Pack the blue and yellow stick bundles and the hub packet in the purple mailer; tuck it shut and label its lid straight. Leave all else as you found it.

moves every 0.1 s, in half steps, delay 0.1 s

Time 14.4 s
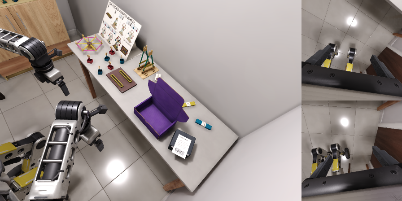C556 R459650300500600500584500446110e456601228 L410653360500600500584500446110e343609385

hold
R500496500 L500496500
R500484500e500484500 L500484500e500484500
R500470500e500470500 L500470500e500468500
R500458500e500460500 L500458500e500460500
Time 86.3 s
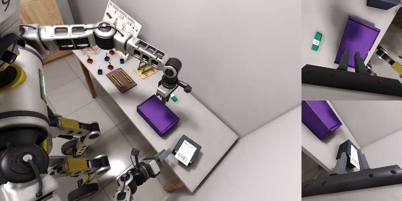C556 R542671294575518563530405492030e486614207 L535658354503600495431499428017e468595384

R537514445474490462500 L493488498511520506500
R527510459480492472500
R515504478489496485500
R505500493
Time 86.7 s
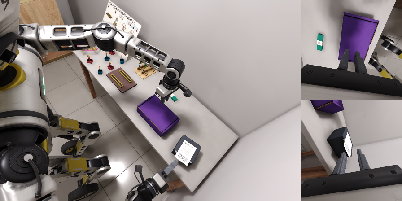C556 R548673285574513566510401508030e485613207 L534656354500600500425500434017e468593381

R500500500
R500500500500500500500
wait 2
R514514509
R527526518
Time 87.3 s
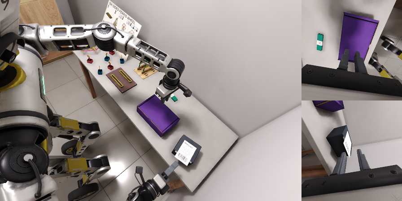C556 R549675286574512566509401508030e486614207 L534656354500600500425500434017e468594381

R531528523
R531522523
R529514523
R526504520e519508521
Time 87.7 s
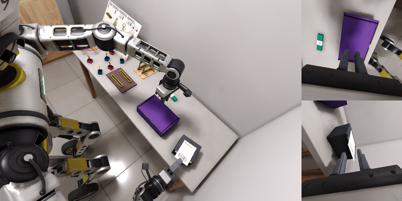C556 R555679290574512566509401508030e489618212 L534656354500600500425500434017e468594381

R515500513
R504500504
L500500500
R499500499500500500470
hold
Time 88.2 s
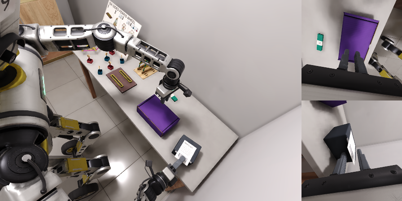C556 R558679292574512566509401508030e492619215 L535656354500600500425500434017e468594381

R500500500
hold
hold
hold
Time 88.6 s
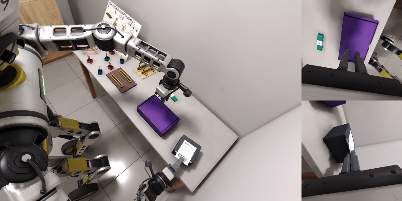C556 R558679292574511566508401508000e492619215 L534656354500600500425500434017e468594381

R500502500
R496490496
R495474491
R491458487
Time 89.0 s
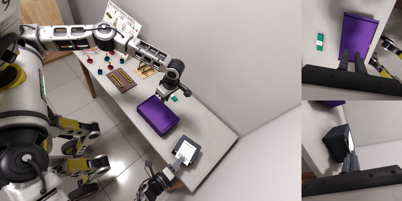C556 R557676291574512566509401508000e490617213 L535656354500600500425500434017e468594381

R489452485
R489456485
R491462487
R495478491
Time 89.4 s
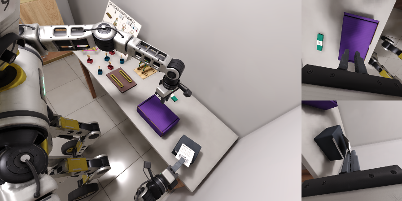C556 R555668289574512566509401508000e487612208 L535656354500600500425500434017e468594381

hold
R500500500
hold
R498500504
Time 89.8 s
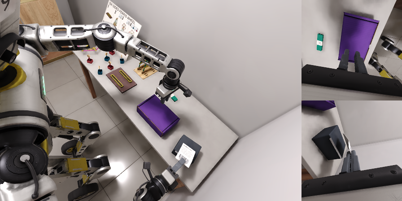C556 R555666288574512566509401508000e486611206 L535656354500600500425500434017e468594381

R489500524500502500500
R478498547499504501500
R467496571497508503500
R459496586497510503500e534528537
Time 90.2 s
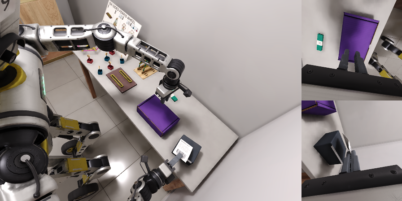C556 R551665295576513564510401508000e487612208 L535656354500600500425500434017e468594381

R456498591497508503500e540534550
R456496591496508501500e540538559
R455496590496510501500e538544568
R456496591497510503500e537546577
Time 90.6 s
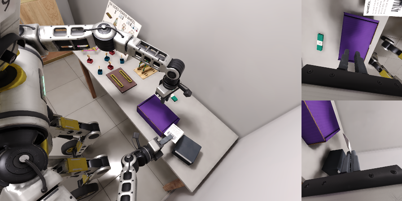C556 R540664318581516557512401510000e497622222 L535656354500600500425500434017e468594381

R456498591497508503500e533548587
R456496591497508503500e525548593
R457496590497510503500e518546600
R459500586497508503500e511542601 L500504500500500500497
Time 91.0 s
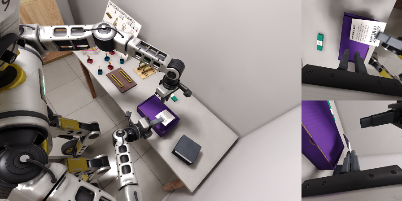C556 R532664335583519552515402511000e502630237 L535656354500600500425500434017e468594381

R469520564499506501500 L501520504
R481538536500504500500 L504538507500498500497
R490546512 L507552507
R492544500 L507560507500498500500
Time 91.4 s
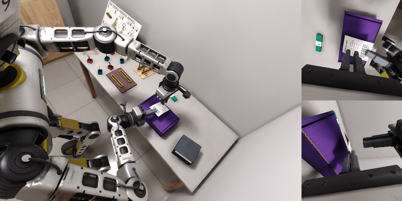C556 R526671347586520548516402512000e501640255 L535664355500600500425500433010e469598380

R493536495 L505562509
R495528494 L505560512500498500500
R496518496 L504548507
L503536503500500500503
